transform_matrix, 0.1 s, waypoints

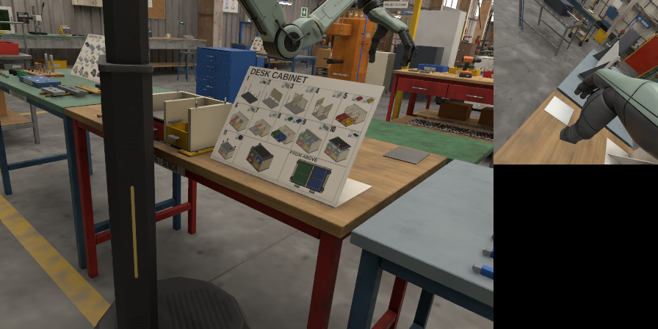R 724 19 1162, 5 3 -100, 58 -82 0, 90, tips 20 2 149, 27 111 150, 6 111 150, -16 111 145. Base. Camera -160 -1046 1233, 33 88 -34, 94 -33 6
matrix: 0.817 0.575 0.048 0.724 0.575 -0.818 0.029 0.019 0.056 0.004 -0.998 1.162; gripper: 0.090; thumb: 0.020 0.002 0.149; index: 0.027 0.111 0.150; middle: 0.006 0.111 0.150; ring: -0.016 0.111 0.145
base: 0.000 0.000 0.000

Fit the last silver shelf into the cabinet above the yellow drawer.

matrix: 0.812 0.582 0.054 0.736 0.581 -0.813 0.039 -0.006 0.067 0.000 -0.998 1.123; gripper: 0.089
base: 0.001 0.000 0.001
